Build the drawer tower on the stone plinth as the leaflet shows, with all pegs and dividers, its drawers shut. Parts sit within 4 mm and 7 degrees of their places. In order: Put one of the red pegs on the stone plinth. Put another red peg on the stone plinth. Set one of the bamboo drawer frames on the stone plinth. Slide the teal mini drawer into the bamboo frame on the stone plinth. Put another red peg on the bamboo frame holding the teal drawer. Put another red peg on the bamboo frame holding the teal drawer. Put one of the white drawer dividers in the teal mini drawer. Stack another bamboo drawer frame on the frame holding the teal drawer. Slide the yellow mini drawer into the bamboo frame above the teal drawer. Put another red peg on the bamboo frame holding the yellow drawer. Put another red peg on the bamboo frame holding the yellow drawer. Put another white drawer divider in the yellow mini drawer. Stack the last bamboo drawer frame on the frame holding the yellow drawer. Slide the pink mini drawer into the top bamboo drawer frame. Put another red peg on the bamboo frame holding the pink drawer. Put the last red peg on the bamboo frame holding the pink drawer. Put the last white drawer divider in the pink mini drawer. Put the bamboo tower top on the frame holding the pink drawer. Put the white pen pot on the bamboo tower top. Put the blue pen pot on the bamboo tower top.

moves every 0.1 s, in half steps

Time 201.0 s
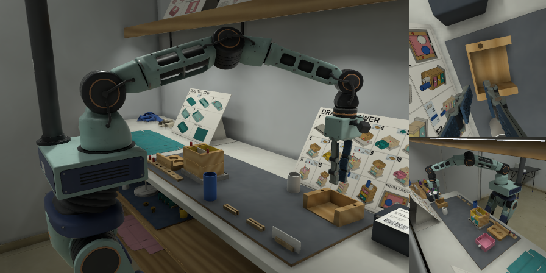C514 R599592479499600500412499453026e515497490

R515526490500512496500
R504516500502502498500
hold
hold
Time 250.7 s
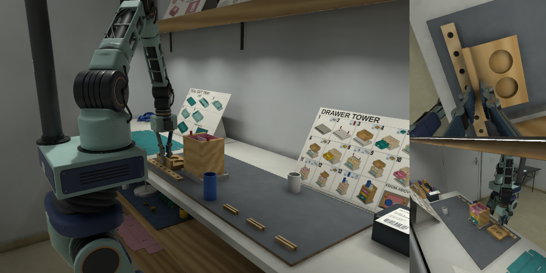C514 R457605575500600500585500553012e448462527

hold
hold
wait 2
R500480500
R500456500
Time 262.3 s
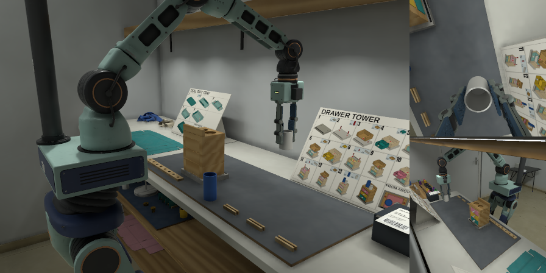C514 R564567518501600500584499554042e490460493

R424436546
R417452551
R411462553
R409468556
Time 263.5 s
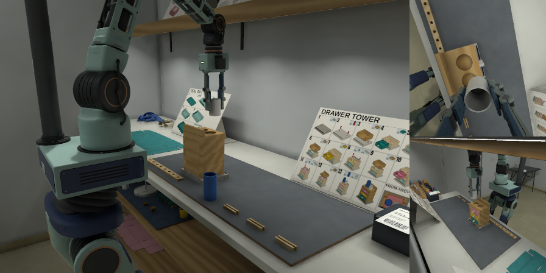C514 R505546553500600500584500554042e454440491

R421518548
R449538531
R475550515e496508522
R493540507
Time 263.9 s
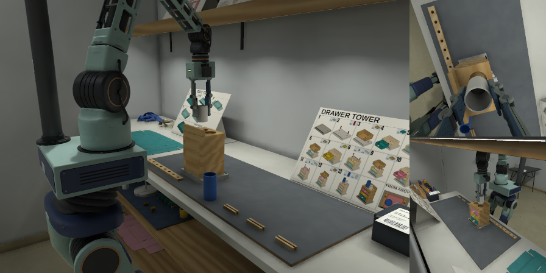C514 R495554558500600499584501554042e451440495

R498524502502500500500
hold
hold
R500500500
hold
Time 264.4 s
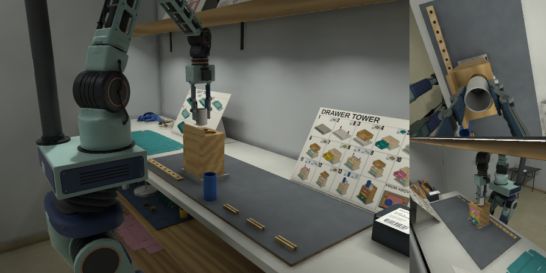C514 R495556559500600500584500554042e452441496

hold
hold
R502512500
R502522500
R502524500
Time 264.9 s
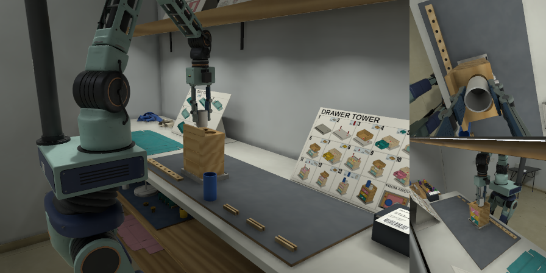C514 R495558559500600500584500554042e452442497

R500520500
R500518500
R500514500
R500514500
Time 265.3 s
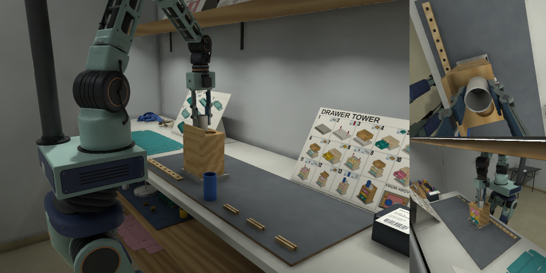C514 R496562559500600500584500554042e453443499

R500512500
hold
hold
R500502500500500500515
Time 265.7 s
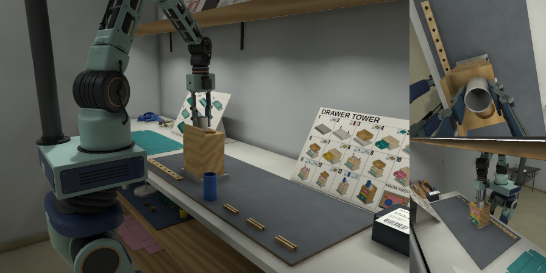C514 R495564558500600500584500554042e454443500

hold
hold
hold
hold
hold
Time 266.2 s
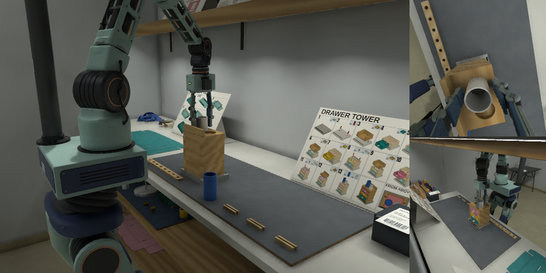C514 R495564558500600500584500554058e454443500

R500482500
R500462500500500500506
R500442498
R502432496
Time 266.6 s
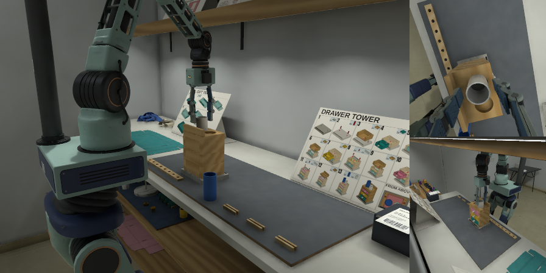C514 R495557558500600500584500554064e452441496

R502444480
R504468459
R505498435
R508522419
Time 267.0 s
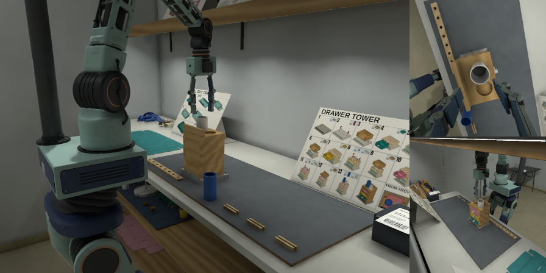C514 R496549550500600500584500554064e449438488

R509540411
R509548411
R509552413
R507554415
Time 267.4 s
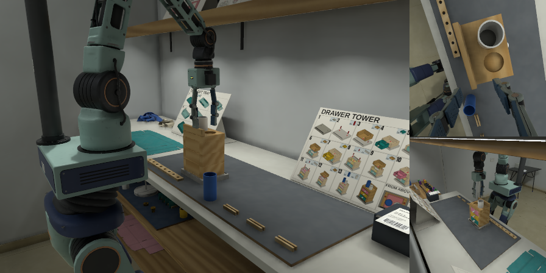C514 R498559530500600500584500554064e448436481

R507556415
R507556415
R508556417
R508558417
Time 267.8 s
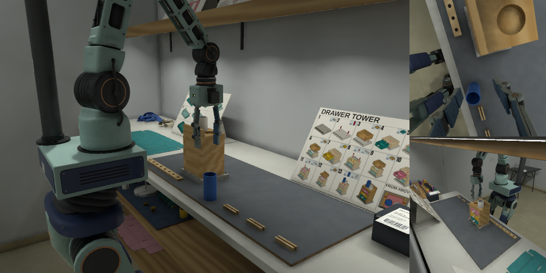C514 R500572512500600500584500554064e451436479

R509556427
R506554441
R504542465
R501530486
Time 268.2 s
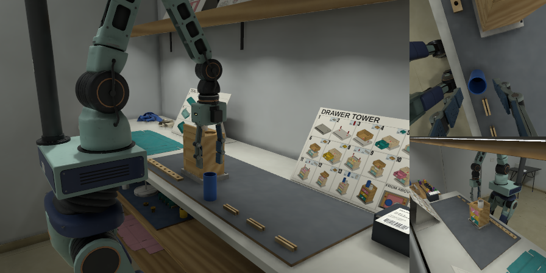C514 R502583499500600500584500554064e459438481

R500516496
R500506500
hold
hold
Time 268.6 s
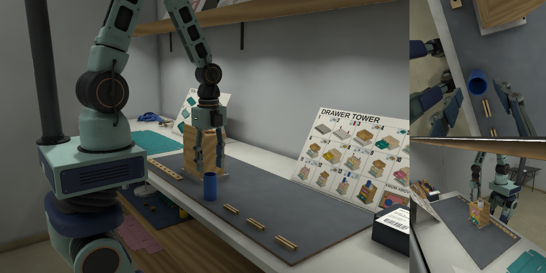C514 R502585498500600500584500554064e461439482

R498514500
R498530500
R500546500e537522528
R500556500
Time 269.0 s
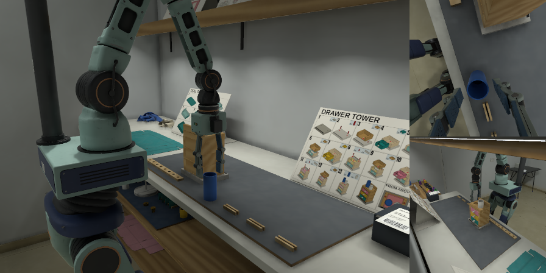C514 R501591498500600500584500554064e466442485

R500560500
R500558500
R500546500
R500532500
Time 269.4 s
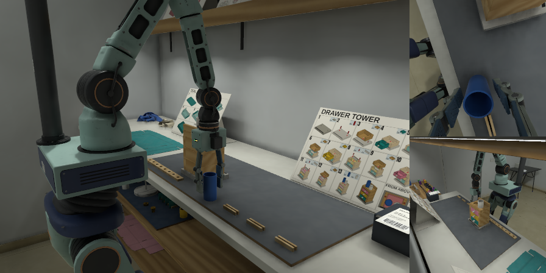C514 R501603498500600500584500554064e477449490

R500516500
hold
hold
R500500500500500500460
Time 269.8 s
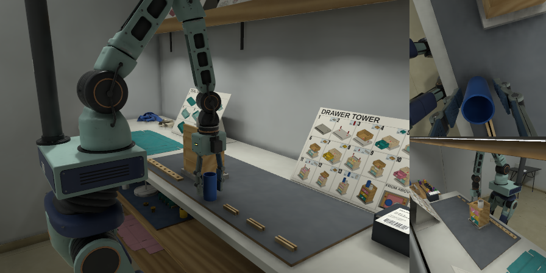C514 R501605498500600500584500554064e479450491

R500500500500500500460
R500500500500500500460
R498500500500500500460
R500500500500500500460
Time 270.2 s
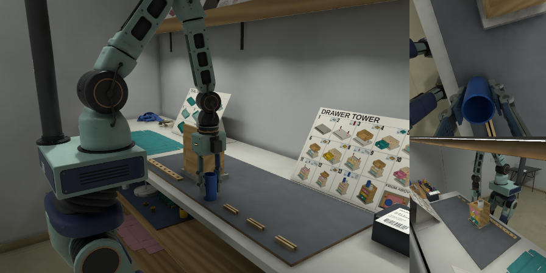C514 R501605498500600500584500554043e479450491

R500500500500500500490
R500500500500500500490
R500500500500500500490
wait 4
R500480500
R500454500
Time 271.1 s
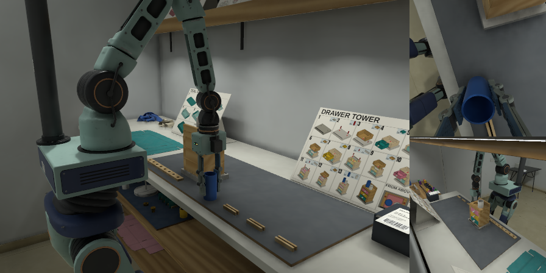C514 R502604498500600500584500554043e478449490

R498426498
R498404500
R500394500
R500390500
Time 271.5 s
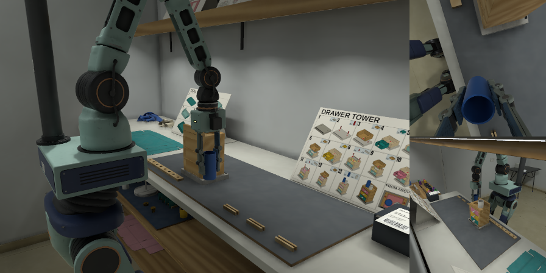C514 R501584498501600500584499554043e459438482

R501390506
R501392514
R503394530
R503402546
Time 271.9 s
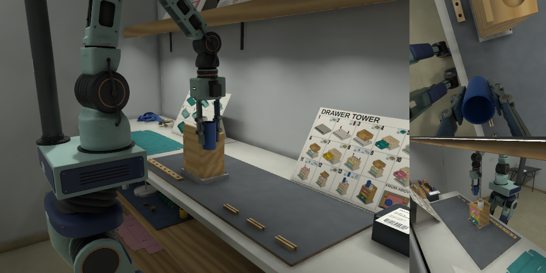C514 R501560502501600500584499554043e443433469

R503414564
R504426580
R506442594
R505458604
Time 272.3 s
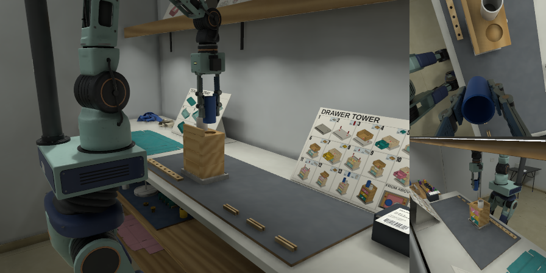C514 R502544518500600499584500554043e441433469

R503474612
R503492610
R504520594
R504546574e528520561
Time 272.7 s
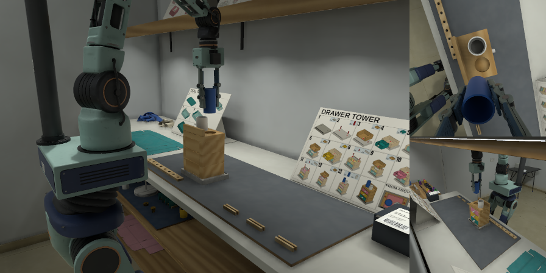C514 R503542541500600499584501554043e449436482

R503564546
R502566522
R501548506
R500524500
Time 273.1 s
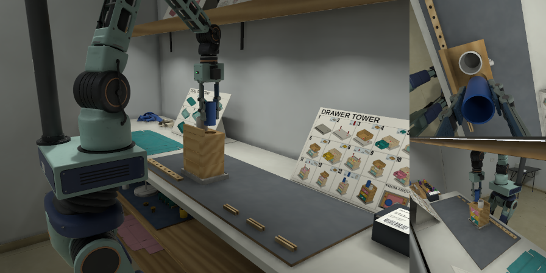C514 R503555547500600499584501554043e453439491

R500508498
R500502500
hold
hold
R502512500
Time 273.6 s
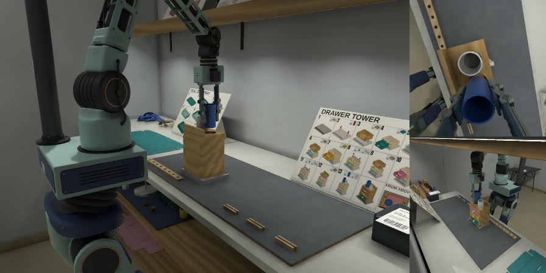C514 R503556547500600500584500554043e453440491

R502522500
R502524500
R500520500
R500516498
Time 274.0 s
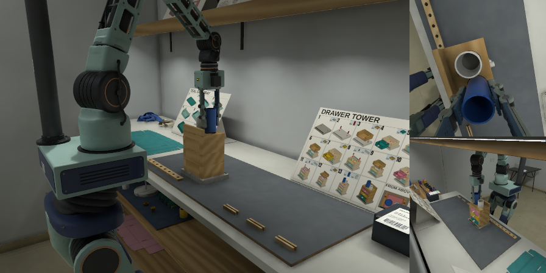C514 R503561547500600500584500554043e455441493

R500514500
R500512500
R500512500
hold
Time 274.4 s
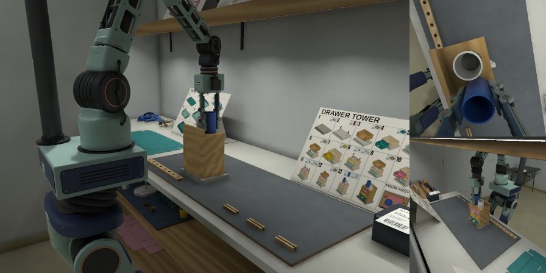C514 R503564547500600500584500554043e456441494

R500502500
hold
hold
R500502500500500500515
hold
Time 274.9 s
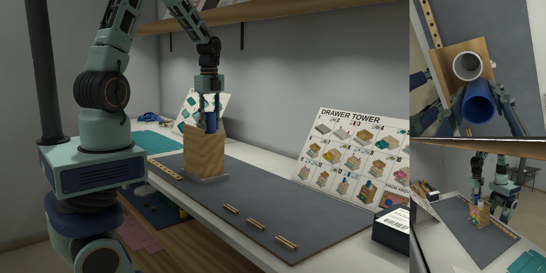C514 R503564547500600500584500554049e456441494

hold
hold
hold
hold
R500480500
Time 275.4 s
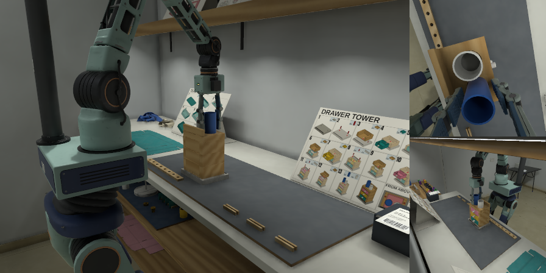C514 R503564547500600500584500554058e456441494

R500458500
R500438500
R498426500500500500540
R494430499500500500540
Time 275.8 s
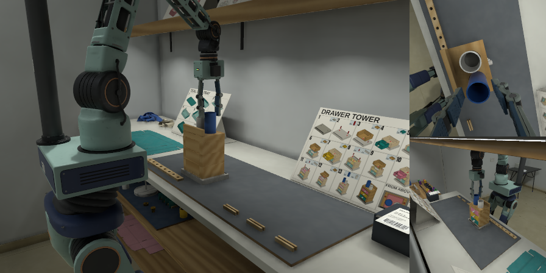C514 R503550547500600500584500554061e452439489

R486442499500500500540
R458456502500500500534
R426466504
R406476502
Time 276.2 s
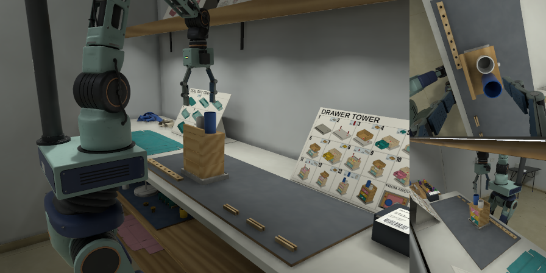C514 R491540547501600500584499554100e446435482

R396482503
R396488503
R394490503
R392490503
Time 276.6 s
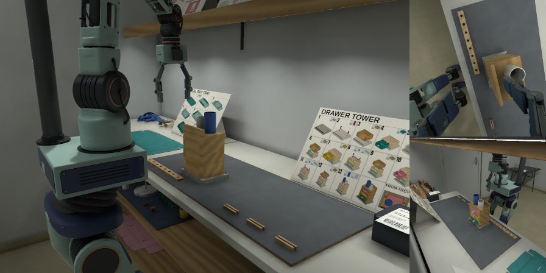C514 R468538548501600500584499554100e438433473

R392492503
R396498503
R404502504
R428508501
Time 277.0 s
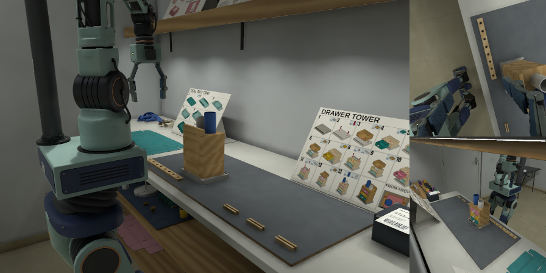C514 R448537548501600500584499554100e433432468

R456512503
R480510502
hold
hold
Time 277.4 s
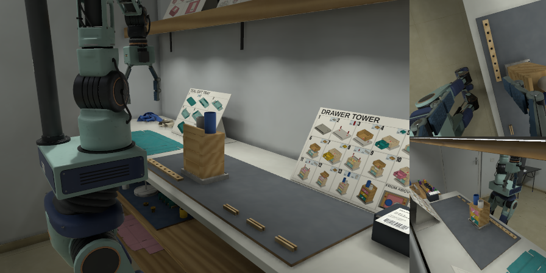C514 R442539548501600500584500554100e433432468

R502498500500500502500
R500500500
R500500500
hold
